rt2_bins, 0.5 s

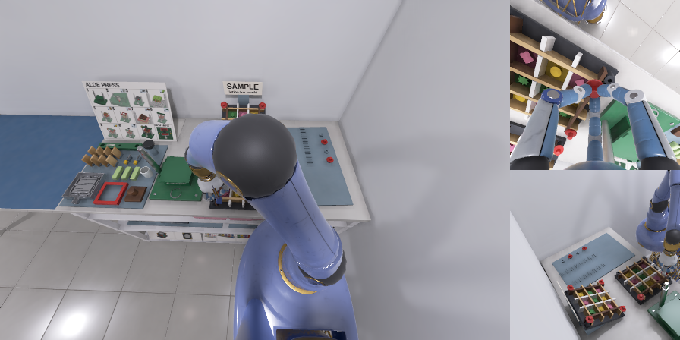R 305 318 99, 1 -1 -100, 1 100 -1, 10, tips 0 -14 145, 11 6 145, -11 6 145. Base. Head 1 57. Camera 10 153 734, 54 1 -84, 2 -100 0

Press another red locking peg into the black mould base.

0 117 147 118 128 128 128 255 128 128 128 128 128 128 128 128 128 128 128 128 128 128
